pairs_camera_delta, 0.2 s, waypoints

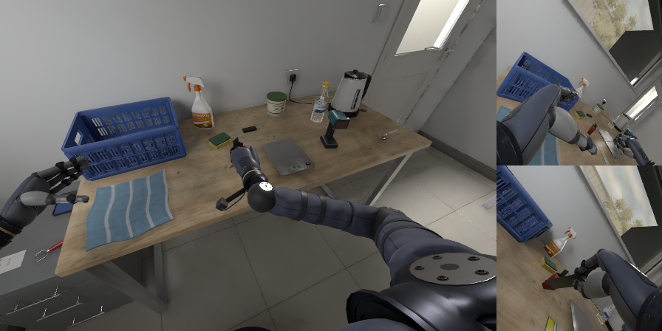R -29 -15 659, -4 -1 100, -40 -92 -2, 0, tips 15 42 123, 23 54 126, 6 54 125, -10 42 57, -22 41 52. L -395 31 458, 87 -26 42, 46 74 -48, 96, tips 15 12 123, 21 -106 124, 4 -106 125, -13 -107 122, -28 -104 102. Camera 590, 0 -72 -69

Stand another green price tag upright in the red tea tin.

R: position x=-3 y=-35 z=+9 rotation rx=-4.5 ry=+0.2 rz=-7.4 thumb thumb_x=+1 thumb_y=+8 thumb_z=-3 index index_x=-1 index_y=-6 index_z=-2 middle middle_x=-1 middle_y=-5 middle_z=-2 ring ring_x=+0 ring_y=+0 ring_z=-1 little little_x=+1 little_y=-1 little_z=+1 | L: position x=+0 y=+0 z=+0 rotation rx=+0.0 ry=+0.0 rz=+0.1
